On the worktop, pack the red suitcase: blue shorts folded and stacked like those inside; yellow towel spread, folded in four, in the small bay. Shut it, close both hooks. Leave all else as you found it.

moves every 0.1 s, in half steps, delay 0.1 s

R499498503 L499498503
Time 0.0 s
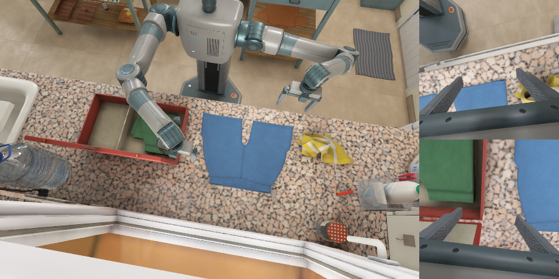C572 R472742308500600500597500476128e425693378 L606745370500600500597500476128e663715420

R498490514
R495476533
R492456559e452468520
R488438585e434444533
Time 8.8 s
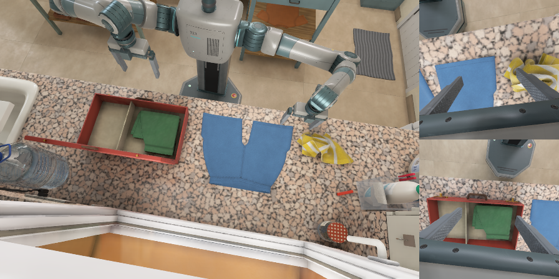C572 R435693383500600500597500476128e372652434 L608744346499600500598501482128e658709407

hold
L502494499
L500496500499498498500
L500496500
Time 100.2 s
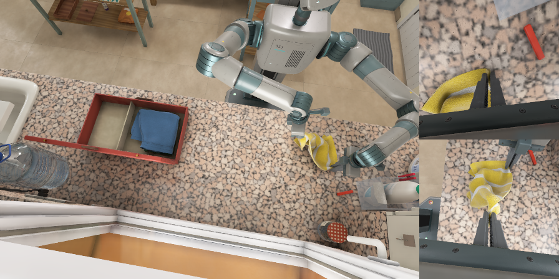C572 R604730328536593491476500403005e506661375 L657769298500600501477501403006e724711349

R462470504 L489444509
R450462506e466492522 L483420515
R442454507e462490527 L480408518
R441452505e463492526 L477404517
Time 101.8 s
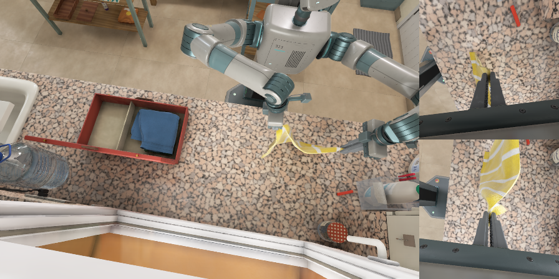C572 R568701327525597496482500402005e493654389 L639713307485599502482500402006e714680350

R441454501 L452420520e457436507
R442454503 L450420521e450436506
R440454503 L446422521e444442502
R442456503 L446424521e441442505
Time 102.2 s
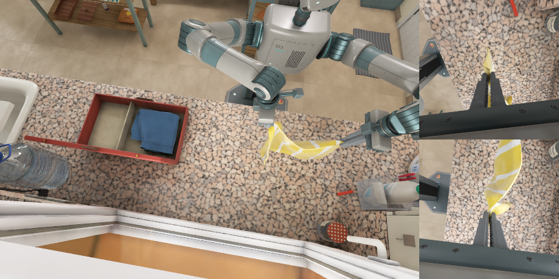C572 R557692327524597496483500402005e490652393 L629698310483598503482500402006e705668351

R445462501 L448434517e443440511
R454468501 L453442517e448448511
R464474503 L463454515
R473480504 L473466513
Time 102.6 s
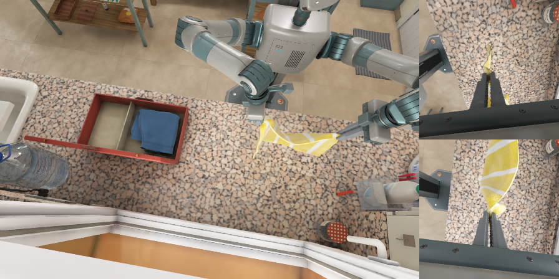C572 R549687326524597496483500402005e488652395 L622688313483598503482500402006e698660352

R484488503 L485480507
hold
R499496503 L499496503
hold
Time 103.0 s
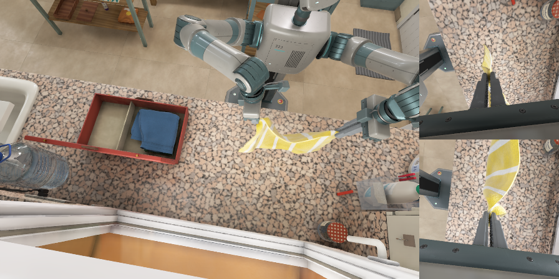C572 R546685326523597496483500402005e487651396 L619685313483598503483500402006e695657353

hold
hold
hold
hold
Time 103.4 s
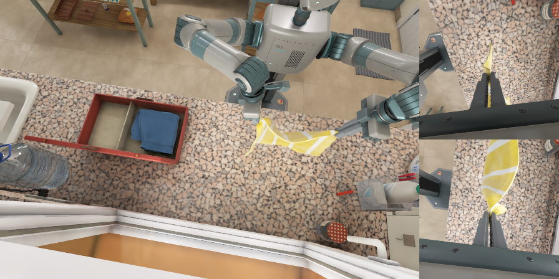C572 R546685327523597496483500402005e487651396 L619685314483598503482500402006e695657353

R503500503 L503498501
hold
hold
L502500504
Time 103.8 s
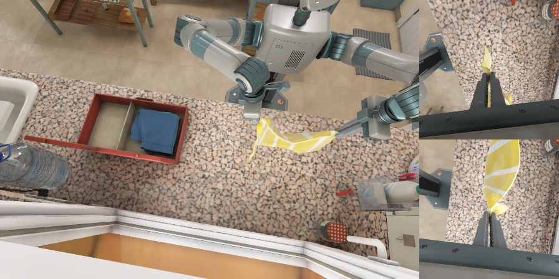C572 R547685327523597496483500402005e487651396 L619685313483598503482500402006e695657353

hold
hold
hold
hold
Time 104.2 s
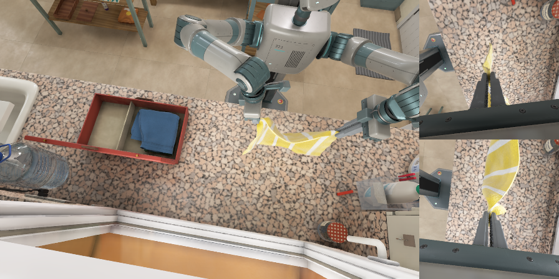C572 R547685327523597496483500402005e487651396 L619685313483598503482500402006e695657353

hold
hold
hold
hold
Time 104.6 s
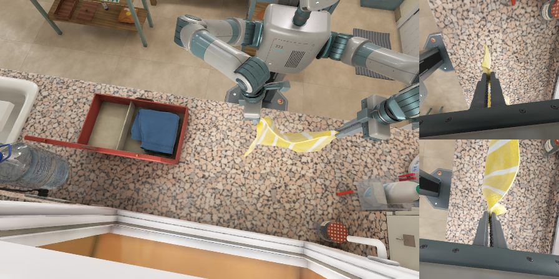C572 R547685327523597496483500402005e487651396 L619685313483598503482500402006e695657353

hold
hold
hold
hold
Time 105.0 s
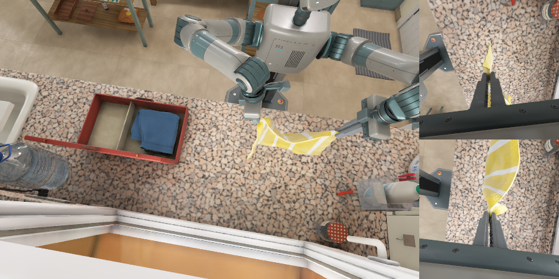C572 R547685327523597496483500402005e487651396 L619685313483598503482500402006e695657353

hold
hold
hold
hold
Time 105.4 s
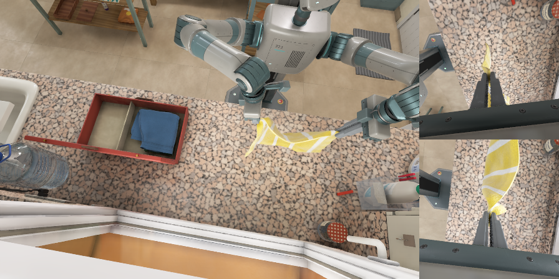C572 R547685327523597496483500402005e487651396 L619685313483598503482500402006e695657353

hold
hold
hold
hold
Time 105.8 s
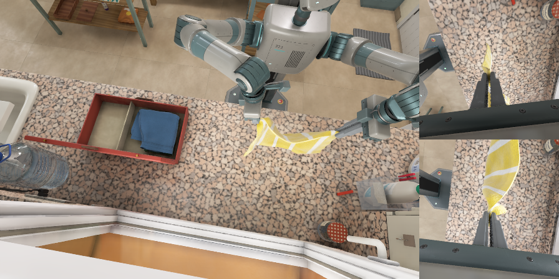C572 R547685327523597496483500402005e487651396 L619685313483598503482500402006e695657353

hold
hold
hold
hold
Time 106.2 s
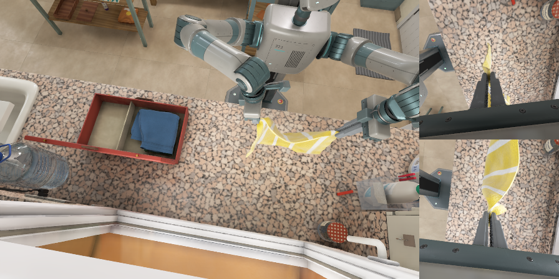C572 R547685327523597496483500402005e487651396 L619685313483598503482500402006e695657353

hold
hold
hold
hold
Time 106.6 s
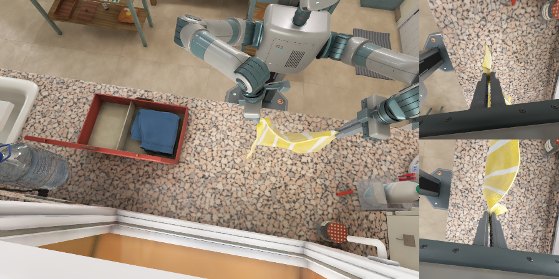C572 R547685327523597496483500402005e487651396 L619685313483598503482500402006e695657353

hold
hold
hold
hold
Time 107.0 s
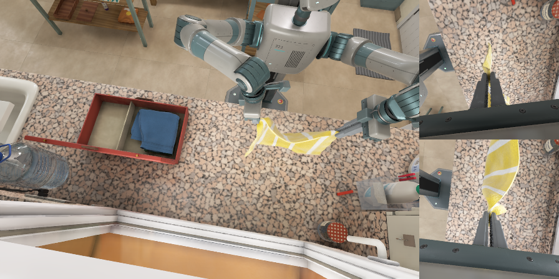C572 R547685327523597496483500402005e487651396 L619685313483598503482500402006e695657353

hold
hold
hold
hold
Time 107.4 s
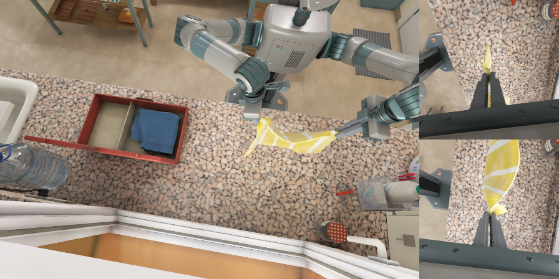C572 R547685327523597496483500402005e487651396 L619685313483598503482500402006e695657353

hold
hold
hold
hold
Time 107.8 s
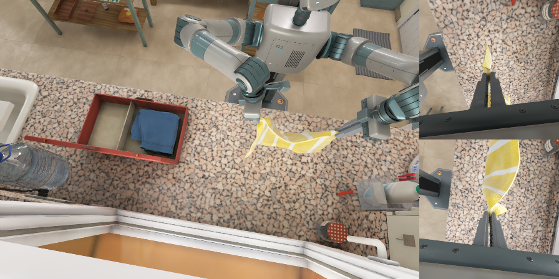C572 R547685327523597496483500402005e487651396 L619685313483598503482500402006e695657353

hold
hold
hold
hold
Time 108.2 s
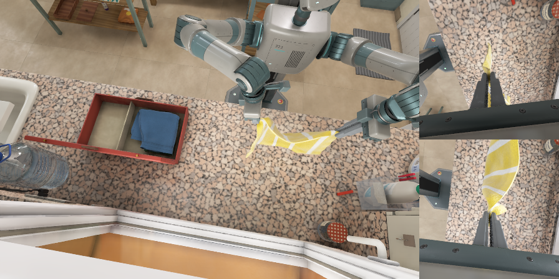C572 R547685327523597496483500402005e487651396 L619685313483598503482500402006e695657353

R493502490496500502500 L495500489496500500500
R482504475493500503500 L488504475492500502500
R469510457486500504500 L480510456486500502500
R458514442481500507500 L474516439481500502500e477506489
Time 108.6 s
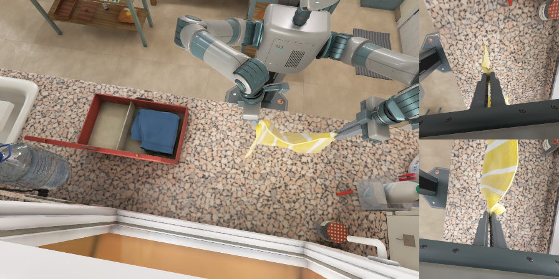C572 R544686323522597492483496402005e487652395 L618686310482598499482496402006e693657352

R452518434477500508500 L473518431478498501500
R448518431476502509500e493510494 L471516427476498500500
R448516431476502511500 L471516427476498500500
R451514432476500511500 L470514430477500502500
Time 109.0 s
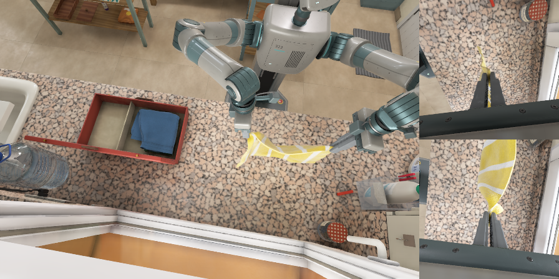C572 R536689312518597482483485403005e486654394 L613689298482598488483485403006e690658351

R456514439478500510500 L473514437478500501500
R461512445481500507500 L479514444481500502500
R469510457485502505500 L483510457483500501500
R476506471488502503500 L488504468487500501500
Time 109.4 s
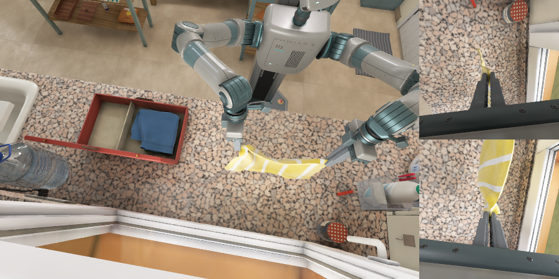C572 R528692300513594470483472405005e484657393 L608692286481595475483472405006e686660348

R486502484493500503500 L492500484
R496498495
L502500499498500501500
L503500501
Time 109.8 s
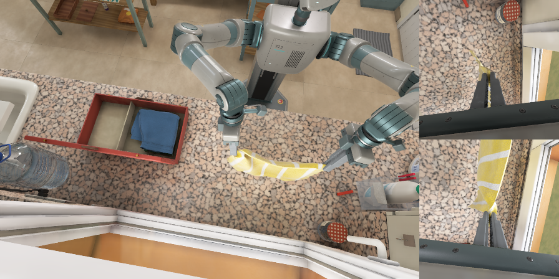C572 R526692298511594467484469406005e484657393 L607692284481594473483469406006e685661347

Le498498501
hold
hold
hold
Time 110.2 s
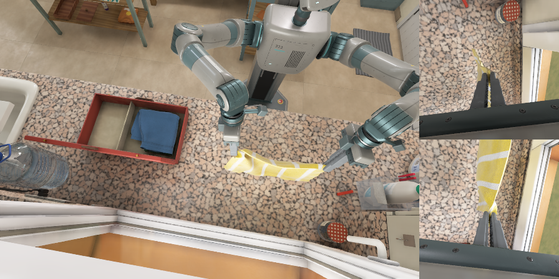C572 R526692298511594467484469406005e484657393 L607693284481594472483469406006e685660348

hold
hold
hold
hold
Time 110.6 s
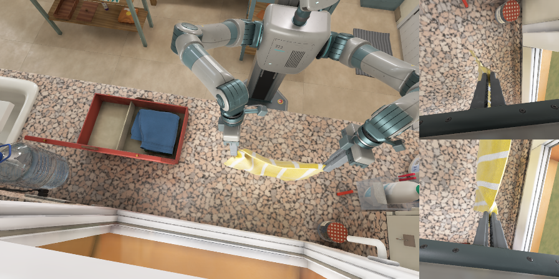C572 R526692298511594467484469406005e484657393 L607693284481594472483469406006e685660348

hold
hold
hold
hold
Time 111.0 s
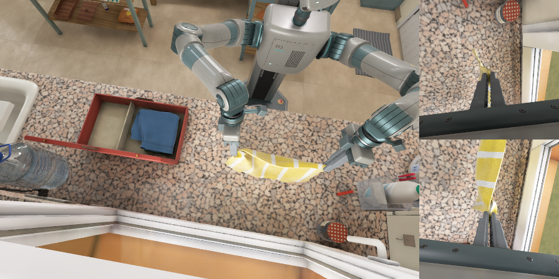C572 R526692298511594467484469406005e484657393 L607693284481594472483469406006e685660348

hold
hold
hold
hold
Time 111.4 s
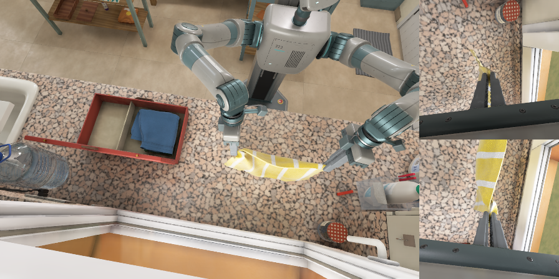C572 R526692298511594467484469406005e484657393 L607693284481594472483469406006e685660348

hold
hold
hold
hold
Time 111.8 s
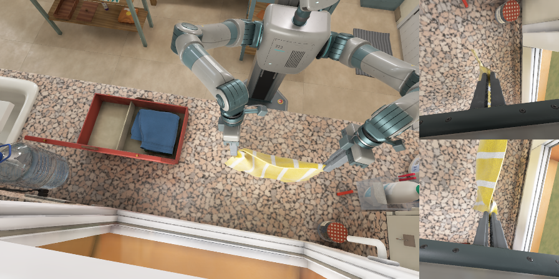C572 R526692298511594467484469406005e484657393 L607693284481594472483469406006e685660348

hold
hold
hold
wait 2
R498510492 L500508491
